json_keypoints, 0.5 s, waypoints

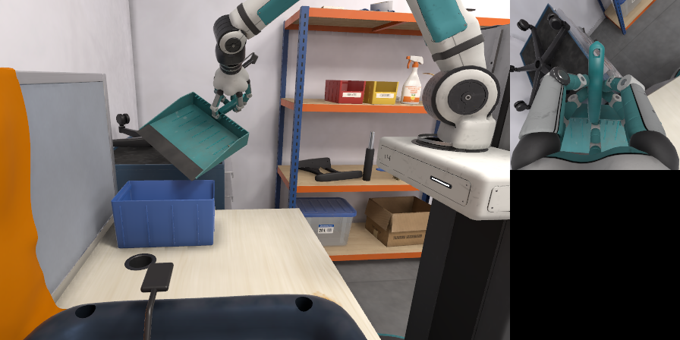R 518 -376 323, -6 -70 -71, 15 70 -70, 52, tips 0 -25 145, 19 1 144, 11 11 146, -35 51 145, -14 -6 146. Camera 563 621 404, -12 -95 -28, -99 11 3
{"arm": {"points": [525.0, -292.1, 408.6, 512.5, -401.1, 348.0, 523.0, -350.3, 297.6], "thumb": [0.0, -25.0, 144.7], "index": [19.2, 1.4, 144.2], "middle": [10.8, 11.4, 146.3], "ring": [-35.3, 50.9, 145.5], "little": [-14.3, -6.3, 146.1]}}

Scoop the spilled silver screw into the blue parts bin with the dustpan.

{"arm": {"points": [594.0, -233.1, 421.1, 570.0, -347.5, 381.6, 568.0, -316.3, 333.7], "thumb": [4.0, -4.1, 133.4], "index": [-15.8, -14.5, 121.6], "middle": [-27.4, -10.8, 109.1], "ring": [-9.2, 16.9, 134.4], "little": [12.4, 29.5, 111.3]}}
